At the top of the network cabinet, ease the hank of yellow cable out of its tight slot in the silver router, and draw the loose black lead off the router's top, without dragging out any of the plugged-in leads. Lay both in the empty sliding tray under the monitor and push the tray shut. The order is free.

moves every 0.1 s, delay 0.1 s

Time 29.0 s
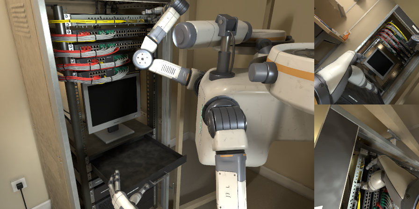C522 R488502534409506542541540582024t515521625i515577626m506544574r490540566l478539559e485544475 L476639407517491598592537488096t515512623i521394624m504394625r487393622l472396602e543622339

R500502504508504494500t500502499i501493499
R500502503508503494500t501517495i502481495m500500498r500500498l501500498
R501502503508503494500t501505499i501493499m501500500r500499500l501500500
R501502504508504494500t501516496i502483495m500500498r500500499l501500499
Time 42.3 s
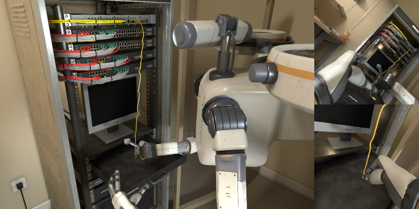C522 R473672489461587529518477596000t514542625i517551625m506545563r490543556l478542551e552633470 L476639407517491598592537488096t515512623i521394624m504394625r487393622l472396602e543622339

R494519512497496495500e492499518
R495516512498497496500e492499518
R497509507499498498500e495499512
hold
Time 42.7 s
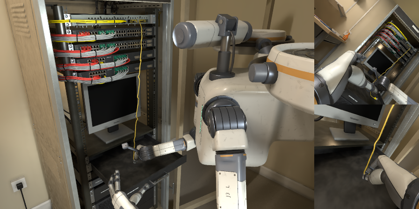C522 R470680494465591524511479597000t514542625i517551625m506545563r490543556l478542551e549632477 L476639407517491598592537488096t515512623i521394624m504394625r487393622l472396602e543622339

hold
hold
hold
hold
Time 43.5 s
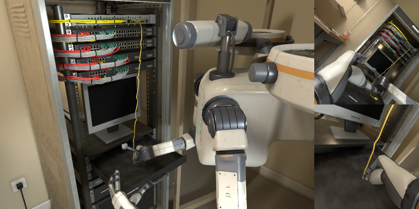C522 R470680494465591523511479597000t514542625i517551625m506545563r490543556l478542551e549632477 L476639407517491598592537488096t515512623i521394624m504394625r487393622l472396602e543622339

hold
hold
hold
hold
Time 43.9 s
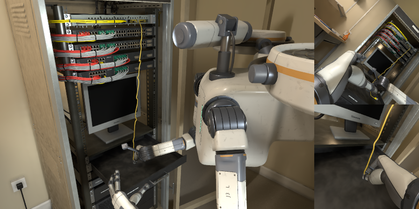C522 R470680494465591523511479597000t514542625i517551625m506545563r490543556l478542551e549632477 L476639407517491598592537488096t515512623i521394624m504394625r487393622l472396602e543622339

hold
hold
hold
hold
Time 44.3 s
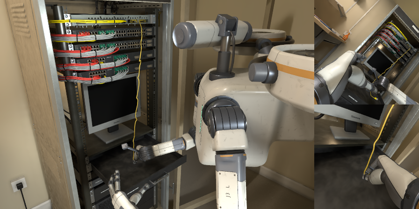C522 R470680494465591523511479597000t514542625i517551625m506545563r490543556l478542551e549632477 L476639407517491598592537488096t515512623i521394624m504394625r487393622l472396602e543622339

hold
Rt503520491i504482491m500500501r500500501l500500501
Rt501494499i500508500m500499506r500498506
Rt501474501i498530501m500498508r500498505l501498504
Rt501467500i498533500m500499506r500499507l501498507
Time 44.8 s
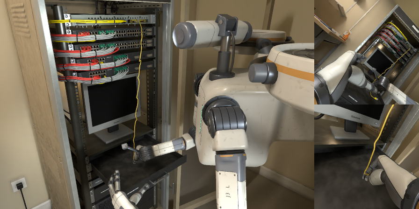C522 R470680494465591523511479597002t515535625i516560626m506543569r490541560l478541553e549632477 L476639407517491598592537488096t515512623i521394624m504394625r487393622l472396602e543622339

Ri499525500
Ri500509499m500501504r500500504
hold
Rt500499500l500500501
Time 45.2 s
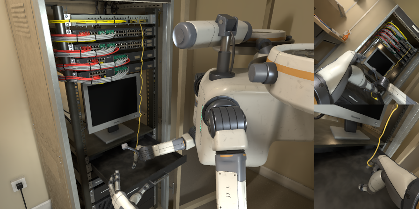C522 R470680494465591523511479597039t515509624i515584625m506544574r490541565l479540559e549632477 L476639407517491598592537488096t515512623i521394624m504394625r487393622l472396602e543622339

hold
hold
hold
hold
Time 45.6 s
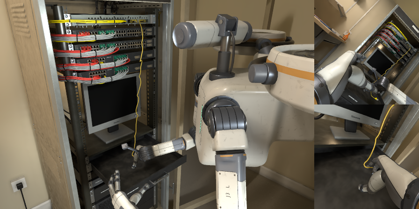C522 R470680494465591523511479597040t515509624i515584625m506544574r490541566l478539559e549632477 L476639407517491598592537488096t515512623i521394624m504394625r487393622l472396602e543622339

hold
hold
R505495498499501499500
R512488497498502499500
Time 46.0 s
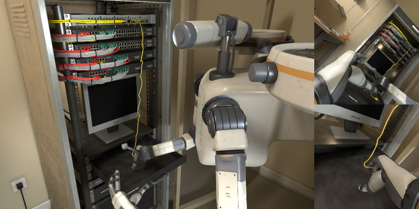C522 R471680493465591523511479597040t515509624i515584625m506544574r490541566l478539559e549632477 L476639407517491598592536488096t515512623i521394624m504394625r487393622l472396602e543622339

R516482497498502499500
R516477498499503500500
R514470499501504502500
R513463502502505503500
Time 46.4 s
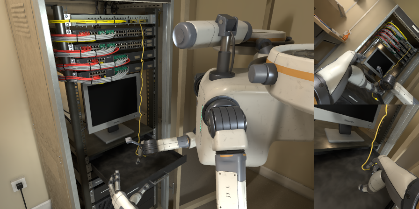C522 R478667492465591524517481597040t515509624i515584625m506544574r490541566l478539559e555632477 L476639407517491598592537488096t515512623i521394624m504394625r487393622l472396602e543622339

R512458504503505504500
R510457505504505504500e501499504
R508464504503504504500e498500505
R506474503502503503500e497500503
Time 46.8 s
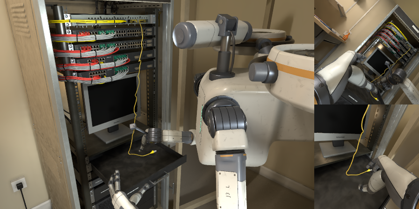C522 R482652494462588529523478595040t515509624i515584625m506544574r490541566l478539559e556632478 L476639407517490598592537488096t515512623i521394624m504394625r487393622l472396602e543622340

R503485502502502501500
hold
hold
hold
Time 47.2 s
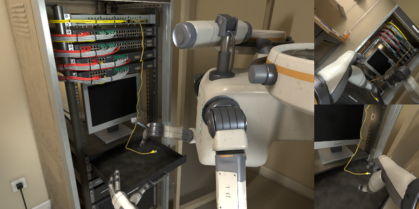C522 R483648495462587532525477594040t515509624i515584625m506544574r490541566l478539559e555632478 L476639407517491598592537488096t515512623i521394624m504394625r487393622l472396602e543622339

hold
hold
hold
hold
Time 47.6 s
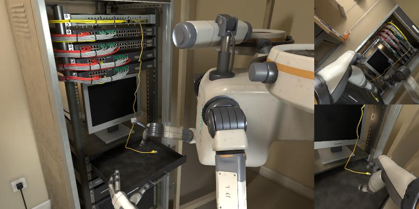C522 R483648495462587532525477594040t515509624i515584625m506544574r490541566l478539559e555632478 L476639407517491598592537488096t515512623i521394624m504394625r487393622l472396602e543622339

hold
hold
hold
hold
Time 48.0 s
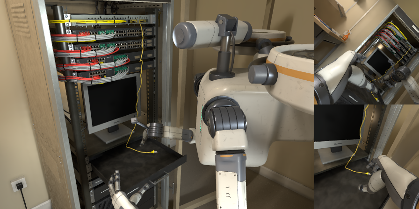C522 R483648495462587532525477594040t515509624i515584625m506544574r490541566l478539559e555632478 L476639407517491598592537488096t515512623i521394624m504394625r487393622l472396602e543622339

hold
hold
hold
hold
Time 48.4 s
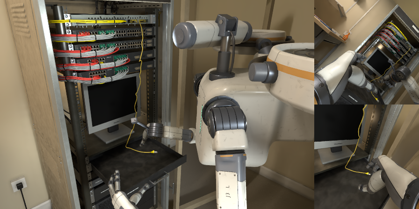C522 R483648495462587532525477594040t515509624i515584625m506544574r490541566l478539559e555632478 L476639407517491598592537488096t515512623i521394624m504394625r487393622l472396602e543622339

hold
hold
hold
R500498501500500501500t500501500i500499500
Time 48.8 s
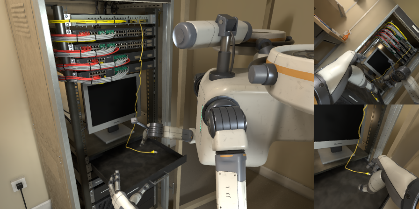C522 R483648495462587532525477594040t515509624i515584625m506544574r490541566l478539559e555632478 L476639407517491598592537488096t515512623i521394624m504394625r487393622l472396602e543622339

R498491504502501503500
R496481507504501504500
R493468510506501506500t500506500i500494500m500500499l501500499
R492459513508502508500t500503500i500497500m500499500l501500500e488501498
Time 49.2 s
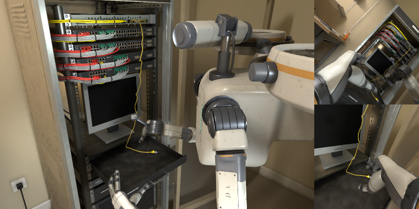C522 R481640497457583536528474592037t515511624i515582625m506544574r490541566l479539559e553632480 L476639407517491598592537488096t515512623i521394624m504394625r487393622l472396602e543622339

R493454513509503509500t500509500i501491500m500500499r500500499l500500499e487502488
R494452511509504509500t500499500i500499500m500500501r500500501l500500501e483502486
R495450509509504509500t500499500i500501500r500500501e479501486
R496450508508504508500t500499500i500502500e475500486
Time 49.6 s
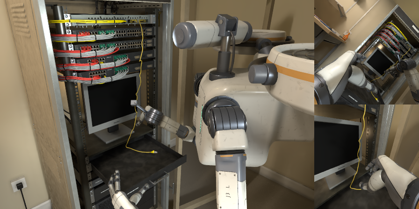C522 R477618503449571549536466587031t515514624i515578625m506544574r490540566l479539560e546633474 L476639407517491598592537488096t515512623i521394624m504394625r487393622l472396602e543622339

R498450506507504508500
R499450504507505508500
R500450502506505508500t500506499i500494499m500500499r500500499l500500499e463492484
R501450500504505507500t500503500i500498500e459488482
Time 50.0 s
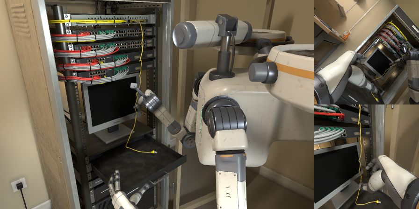C522 R477596505445560558546463581029t515516624i516577625m506544575r490541566l479539560e531631469 L476639407517491598592537488096t515512623i521394624m504394625r487393622l472396602e543622339

R503449500502505507500t500509499i500492499m500500499r500500499e453482494
R504448502502505507500t500499500i500501500e449475505
R506450504501504506500t500504500i500495500e451471504
R507450505501504506500t500499501i500501501m500500501r500500501e453467502
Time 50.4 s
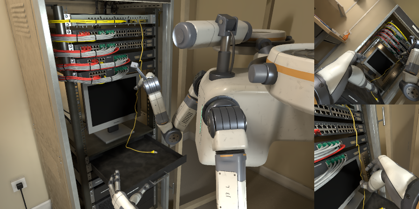C522 R479573506444553563555467577023t515520624i515573625m506544574r490540565l479539559e510621468 L476639407517491598592536488096t515512623i521394624m504394625r487393622l472396602e543622339

R509450507500503507500t500504500i500496500m500500499r500500499e456462505
R511451510500502507500t499500500i499500500m500500501r500500501e460457506
R512451513500501507500t500499500i500501500l500500501e465455505
R511452516500501507500t500499500i500501500m500500501r500500501e470453505
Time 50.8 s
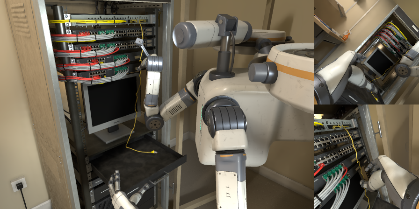C522 R484549511440548565561474575021t515522624i515572625m506544574r490540566l478539560e492602469 L476639407517490598592537488096t515512623i521394624m504394625r487393622l472396602e543622339

R510453519500501507500e475452507
R509454522501501506500e481453510
R507455525501501506500t500506499i500495499m500500499r500500499l501500499e486455512
R504457528500500506500t500501500i499500500m499500500e491456514
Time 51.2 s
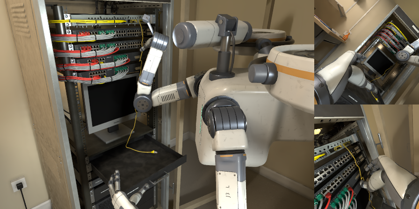C522 R486532519438543565563479574019t515523624i515571625m506544574r490540566l479539560e483581473 L476639407517490598592537488096t515512623i521394624m504394625r487393622l472396602e543622339

R503461529500500506500t500508499i500493499m500500499r500500499l500500499e495461515
R502465527500500505500t500498501i500502501m500500501r500500501l500500501e498467515
R500469526500500504500t500505499i501494499m500500499r500500499l500500499
R500471525501500504500t500498500i500501500m500500501r500500501l500500501
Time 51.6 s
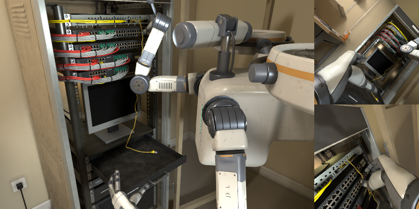C522 R487514533434539564564486575013t515527624i516567625m506543574r490540566l479539559e482565479 L476639407517490598592537488096t515512623i521394624m504394625r487393622l472396602e543622339

R500477521501500504500t500498500
R500483515r500500501l500500501
R500491507
R500497502
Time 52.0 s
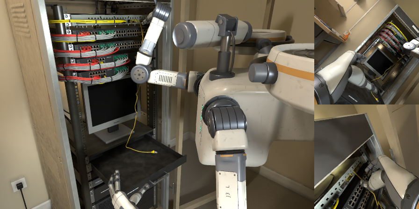C522 R487508539433537564565487575016t515525624i516569625m506543575r490540567l479539560e483559482 L476639407517491598592537488096t515512623i521394624m504394625r487393622l472396602e543622339

hold
hold
R495503505
R489505511
R486506514
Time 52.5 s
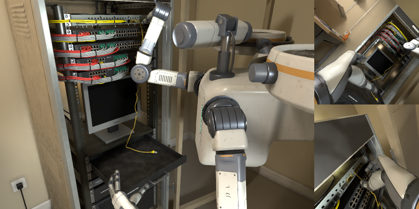C522 R485509540433537564565487575017t515524624i516569625m506543575r490540567l479539560e483560483 L476639407517491598592537488096t515512623i521394624m504394625r487393622l472396602e543622339

R486505514
R487504513
R489505511499500500500
R493503507
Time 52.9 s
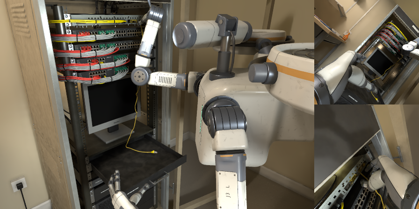C522 R479511546433537564565487575017t515524624i516569625m506543575r490540567l479539560e483563484 L476639407517491598592537488096t515512623i521394624m504394625r487393622l472396602e543622339

hold
hold
Rt500504500i500497500
hold
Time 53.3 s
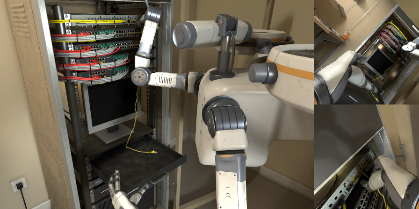C522 R478512547433538564565488575016t515525624i516568625m506543575r490540567l479539560e483563484 L476639407517491598592537488096t515512623i521394624m504394625r487393622l472396602e543622339

Rt500504500i500497500
Rt500503500i500497500
Rt500503500i500497500
Rt500503500i500497500
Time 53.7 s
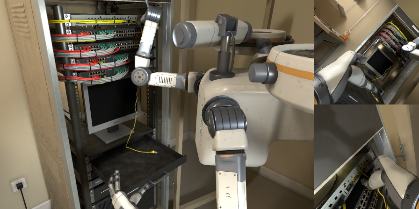C522 R478512547433538564565488575009t515530624i516565625m506543575r490540567l479539560e483563484 L476639407517491598592537488096t515512623i521394624m504394625r487393622l472396602e543622339

Rt500503500i500497500
Rt500503500i500497500
Rt500503500i500496500
Rt500498500i500496500
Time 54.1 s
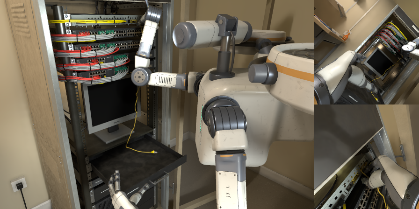C522 R478512547433538564565488575003t516533624i516561625m506543575r490540567l479539560e483563484 L476639407517491598592537488096t515512623i521394624m504394625r487393622l472396602e543622339

Ri500496500
Ri500496500
Ri501496500
Ri501496500
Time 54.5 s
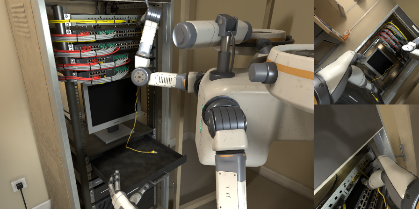C522 R478512547433538564565488575004t515531624i516556625m506543575r490540567l479539560e483563484 L476639407517491598592537488096t515512623i521394624m504394625r487393622l472396602e543622339

Ri501495500
Ri500495500
Ri500495499
Ri501494498
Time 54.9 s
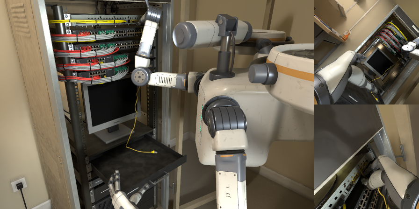C522 R478512547433538564565488575001t515531624i517551626m506543575r490540567l479539560e483563484 L476639407517491598592537488096t515512623i521394624m504394625r487393622l472396602e543622339

Rt500505499i501494498m500500499r500500499l500500499
Rt501516496i502487495m500500497r500500497l500500497
Rt502524492i504480490l501500497
Rt502524492i504479489m500500497r500500497
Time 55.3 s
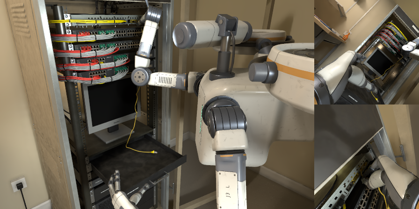C522 R478512547433538564565488575000t515533624i517547624m506543572r490540564l479539558e483563484 L476639407517491598592537488096t515512623i521394624m504394625r487393622l472396602e543622339

Rt502523492m500500497r500500497l501501498
Ri504478489m500500497r500500497l501500498
Rm500500497r500500497l500500498
Rt502522492i504477488m500500497r500500497l500500498
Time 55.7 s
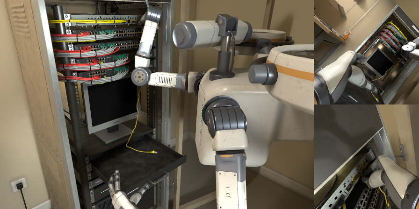C522 R478512547433538564565488575000t515535624i517548625m506544568r490540561l479540555e483563484 L476639407517491598592537488096t515512623i521394624m504394625r487393622l472396602e543622339

Rt502523492i504476488m500500497l500500498
Rm500500497r500501497l500501498
Rt502523491m500500497l500501498
Rm500501498
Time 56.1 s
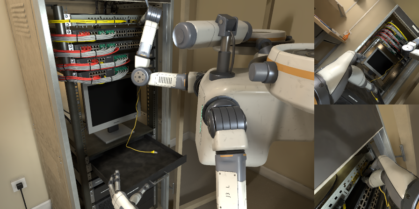C522 R478512547433538564565488575000t515535624i517548625m506544565r490541557l479541552e483563484 L476639407517491598592537488096t515512623i521394624m504394625r487393622l472396602e543622339

Rm500501498r499501499l500501499
Rm500501499l500501499
Rr500501499
Rr500502499
